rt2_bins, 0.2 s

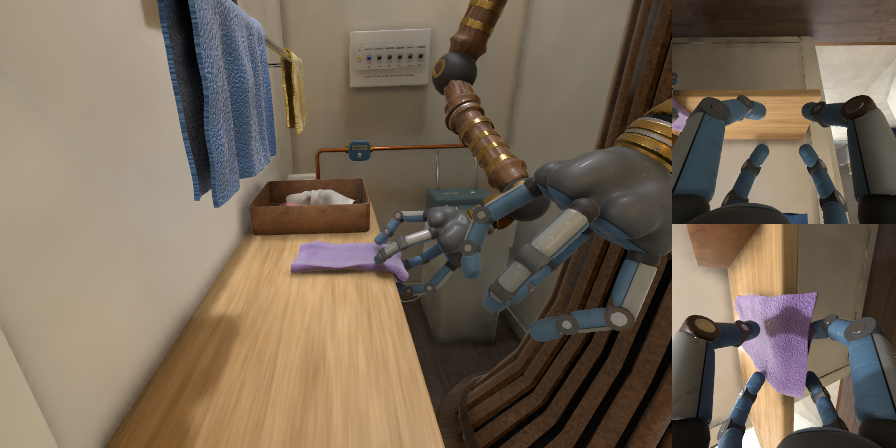R 437 -11 859, 85 -12 -51, -29 70 -65, 89, tips 0 -55 179, 54 0 179, 0 54 179, -54 0 179. L 353 306 984, 58 0 -81, -58 71 -41, 70, tips 0 45 179, 45 0 179, 0 -45 179, -45 0 179. Base. Camera 534 632 1202, 3 -93 -36, -100 -2 -3

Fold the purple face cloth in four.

0 126 128 129 128 128 128 157 128 132 126 120 128 126 128 120 126 135 128 126 128 128 128 128 128 128 163 128 128 128 128 128 128 128 128 128 128 128 128 128 128 128
